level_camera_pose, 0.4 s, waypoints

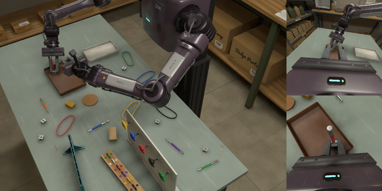R -500 1166 1290, 2 77 -64, -100 0 -3, 19. L -386 1002 1176, -61 27 74, 77 0 63, 23. Base. Camera 1191, -1 73 68, 100 1 0
R375792572502577436400500497019 L404751544439527574577500563023 B500500500

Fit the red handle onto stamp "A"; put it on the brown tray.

R375793573502577436400500497000
